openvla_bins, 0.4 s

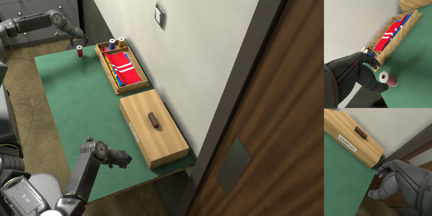R -174 223 1320, -11 62 78, 91 -26 33, 45, tips 13 11 104, 20 68 105, 5 68 106, -8 34 55, -18 33 50. L -457 -349 1821, -6 62 78, -98 9 -15, 50, tips 12 -8 105, 20 -70 106, 5 -71 106, -9 -34 55, -19 -34 49. Base. Camera 1335, 11 -62 -78

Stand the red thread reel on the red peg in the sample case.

128 128 128 128 128 128 143 128 128 128 128 128 128 128 128 128 128 128 128 128 128 128 126 127 129 128 128 128 160 128 128 128 128 128 128 128 128 128 128 128 128 128 128 128 128 128 128
